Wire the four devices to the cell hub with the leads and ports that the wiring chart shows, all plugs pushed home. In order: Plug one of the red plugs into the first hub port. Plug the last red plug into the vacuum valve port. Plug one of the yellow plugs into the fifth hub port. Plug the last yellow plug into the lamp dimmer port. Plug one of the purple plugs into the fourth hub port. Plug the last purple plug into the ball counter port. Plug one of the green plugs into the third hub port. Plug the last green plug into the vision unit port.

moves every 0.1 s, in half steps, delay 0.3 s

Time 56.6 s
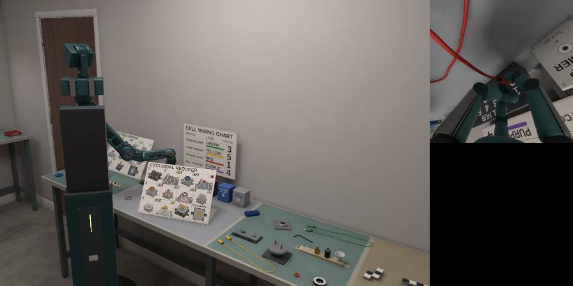C516 R455721770543581539524448582017t500522625i513508656m489506653e375655735

R501500503
R502500505
R505498508
R506498511
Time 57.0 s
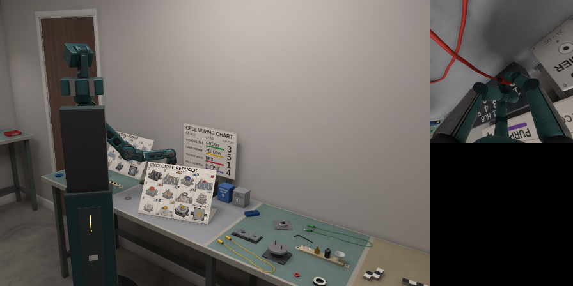C516 R455721770543581539524448582017t500522625i513508656m489506653e375655735

R508498512
R506500511m503499500
Rm504498499
Rm506497499
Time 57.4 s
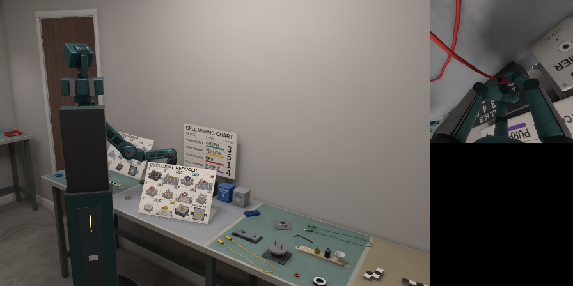C516 R456721772543581539524448582017t500522625i513508656m489506653e377653737

Rm509495497
Rm511494496
Rm513493493
hold
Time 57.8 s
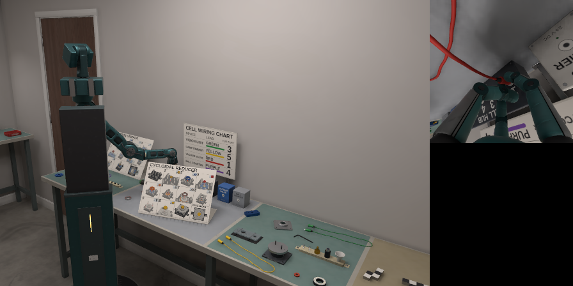C516 R457721772543581539525448582017t500522625i512507656m489507654e378653737

hold
hold
Ri492495496m498501500
Ri506504501m491505501
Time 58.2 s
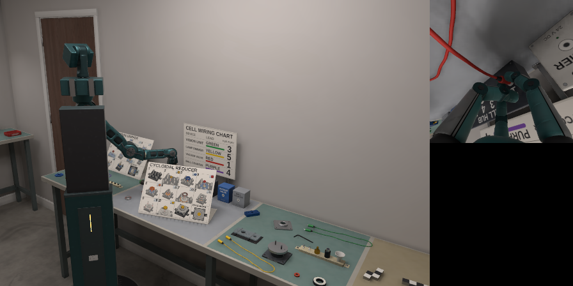C516 R457721773543581539525448582016t500522625i513508656m490506654e378653737

Ri509505501m491505500
Ri511507501m491505499
Ri506504499m497502499
Ri500500497m501500499
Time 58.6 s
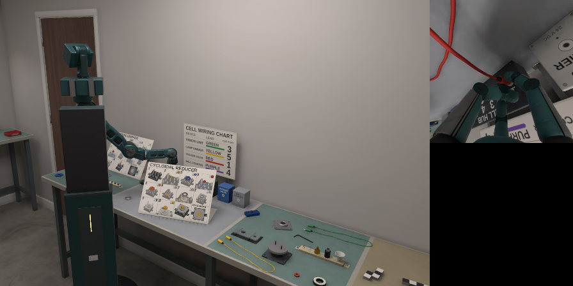C516 R457721773543581539524448582020t500522625i514508656m486508654e378652737

Ri498499497
hold
Ri500500499
Ri500500499
